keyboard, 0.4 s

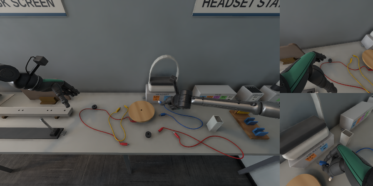R 142 461 430, -57 74 35, 77 33 55, 2, tips 15 34 124, 16 57 125, 7 45 63, -10 42 56, -22 41 51. L -319 345 355, 49 87 -12, 18 -23 -96, 96, tips 15 12 123, 21 -106 124, 4 -106 125, -13 -107 122, -28 -104 102. Base. Head 0 35. Camera 521, 0 66 75, 100 0 0

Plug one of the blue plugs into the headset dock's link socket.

R> d7 r4 s3 k8 e9 j11 x2
